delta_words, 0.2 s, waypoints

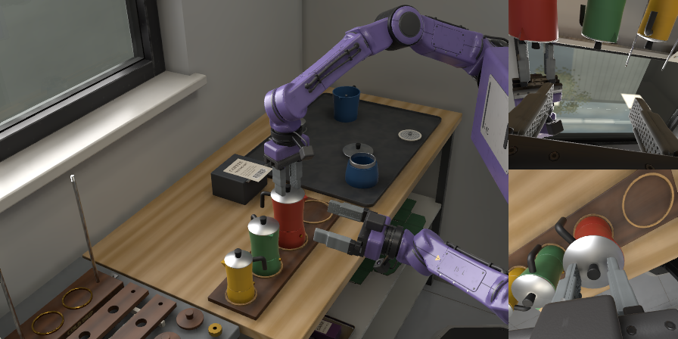R 42 769 1172, 0 100 0, 79 0 61, 35. L 118 761 1020, -92 -14 37, -37 0 -93, 94. Camera 940, -2 52 85, 100 5 0

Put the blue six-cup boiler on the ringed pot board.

R right 5 up 15 away 5 tipaway 0 L left 1 down 1
